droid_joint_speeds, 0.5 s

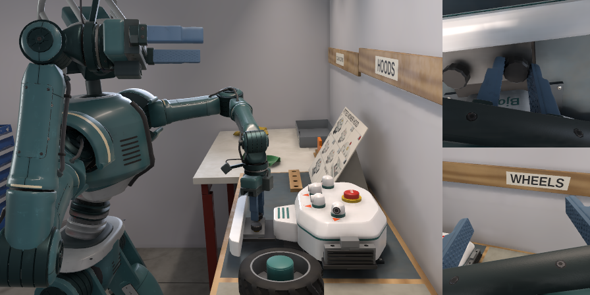R joints 42 68 33 122 -98 84 2, 374 -398 545, 97 22 -7, 23 -94 25, 110. L joints 94 28 -105 104 -89 77 -124, 422 82 74, -1 0 -100, 34 94 0, 28. Torso joints 423. Base. Camera 499 -1030 550, -14 96 -24, 99 13 -7

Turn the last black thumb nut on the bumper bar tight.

[0.00, 0.00, 0.00, 0.00, 0.00, 0.00, 0.00, 0.00, 0.01, 0.00, 0.00, 0.00, 0.00, 0.01, 0.00, 0.65, 0.000, 0.000, 0.000, 0.000]
